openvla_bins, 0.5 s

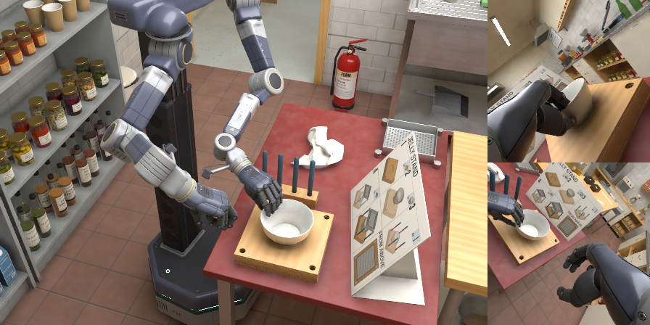R -74 147 1280, 1 77 64, 99 -8 9, 36, tips 15 21 124, 24 72 125, 6 73 125, -10 40 66, -21 39 59. L 69 143 1571, 41 88 23, -48 0 88, 2, tips 15 -38 124, 20 -56 126, 5 -55 125, -12 -54 121, -28 -66 109. Base. Camera 1205, 0 -77 -64

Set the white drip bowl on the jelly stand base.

128 128 128 128 128 128 95 128 128 128 128 128 128 128 128 128 128 128 128 128 128 128 115 87 109 128 128 128 84 128 140 128 128 115 127 128 116 128 128 117 128 128 120 128 128 128 128
